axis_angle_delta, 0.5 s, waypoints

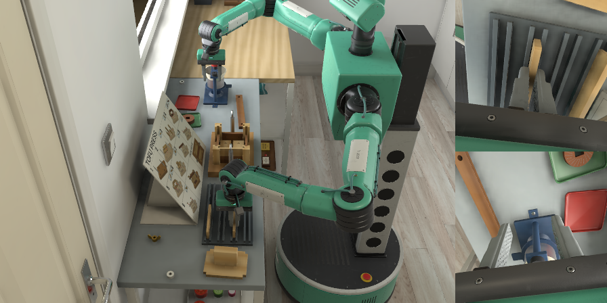R 583 -244 180, 0 0 -100, 100 0 0, 50. L 472 442 49, 0 -1 -100, 100 1 0, 7. Base. Camera 438 1539 1219, 4 -78 -63, -100 -4 -1

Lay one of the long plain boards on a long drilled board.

right position: 0.0 0.0 0.0
left position: -0.5 -5.2 8.5; gripper: 0.0
base: 0.0 0.0 0.0
